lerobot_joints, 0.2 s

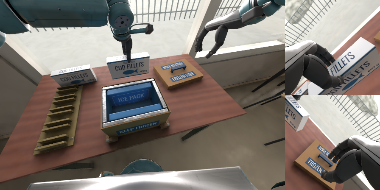R joints 124 64 -90 111 88 -73 31, 534 -272 258, 0 1 -100, 95 31 0, 37, tips 15 21 125, 22 73 126, 4 72 126. L joints 125 13 -105 86 76 -77 84, 610 39 200, 0 0 -100, -99 -16 0, 37, tips 15 -20 124, 20 -72 125, 3 -72 125. Torso joints 215. Base. Head -4 53. Camera 183 -5 459, 60 -4 -80, -6 -100 0
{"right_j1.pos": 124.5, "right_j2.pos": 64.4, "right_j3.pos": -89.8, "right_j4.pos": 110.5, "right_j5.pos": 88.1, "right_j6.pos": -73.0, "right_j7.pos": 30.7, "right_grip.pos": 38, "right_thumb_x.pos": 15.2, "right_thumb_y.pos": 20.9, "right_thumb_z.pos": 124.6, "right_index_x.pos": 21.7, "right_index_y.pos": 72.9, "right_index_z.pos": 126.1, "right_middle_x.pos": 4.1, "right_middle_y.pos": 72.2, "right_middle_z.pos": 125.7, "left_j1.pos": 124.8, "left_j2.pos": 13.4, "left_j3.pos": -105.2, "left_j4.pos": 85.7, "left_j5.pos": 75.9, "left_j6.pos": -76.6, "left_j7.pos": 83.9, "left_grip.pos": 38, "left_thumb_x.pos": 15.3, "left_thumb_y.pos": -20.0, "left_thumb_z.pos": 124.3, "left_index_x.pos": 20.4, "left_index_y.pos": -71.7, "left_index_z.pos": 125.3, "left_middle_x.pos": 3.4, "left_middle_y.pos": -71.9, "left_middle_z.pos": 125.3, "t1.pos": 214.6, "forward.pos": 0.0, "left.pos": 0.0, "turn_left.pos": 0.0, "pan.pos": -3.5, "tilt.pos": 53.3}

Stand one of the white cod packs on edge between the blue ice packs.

{"right_j1.pos": 124.4, "right_j2.pos": 64.5, "right_j3.pos": -89.9, "right_j4.pos": 110.6, "right_j5.pos": 88.0, "right_j6.pos": -72.9, "right_j7.pos": 30.8, "right_grip.pos": 38, "right_thumb_x.pos": 15.2, "right_thumb_y.pos": 20.5, "right_thumb_z.pos": 124.6, "right_index_x.pos": 21.6, "right_index_y.pos": 73.3, "right_index_z.pos": 126.0, "right_middle_x.pos": 4.1, "right_middle_y.pos": 72.3, "right_middle_z.pos": 125.7, "left_j1.pos": 130.1, "left_j2.pos": 14.8, "left_j3.pos": -102.0, "left_j4.pos": 90.7, "left_j5.pos": 80.1, "left_j6.pos": -81.9, "left_j7.pos": 85.7, "left_grip.pos": 23, "left_thumb_x.pos": 16.3, "left_thumb_y.pos": -51.0, "left_thumb_z.pos": 115.3, "left_index_x.pos": 20.2, "left_index_y.pos": -51.4, "left_index_z.pos": 119.5, "left_middle_x.pos": 4.0, "left_middle_y.pos": -60.6, "left_middle_z.pos": 121.8, "t1.pos": 215.0, "forward.pos": 0.0, "left.pos": 0.0, "turn_left.pos": 0.0, "pan.pos": -3.6, "tilt.pos": 53.1}
